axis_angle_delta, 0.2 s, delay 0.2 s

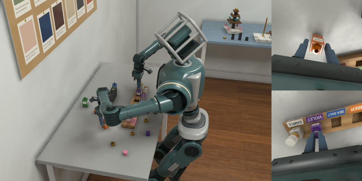R 327 -257 101, -1 0 -100, 0 100 0, 11. L 462 108 50, 0 0 -100, -48 -88 0, 47. Base. Camera -51 1496 1208, 19 -82 -54, -98 -22 0

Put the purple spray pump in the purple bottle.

right position: 0.0 0.0 -0.8; rotation: -0.09 -1.00 0.03 0.2; gripper: 0.0
left position: 0.0 0.0 0.0
base: 0.0 0.0 0.0
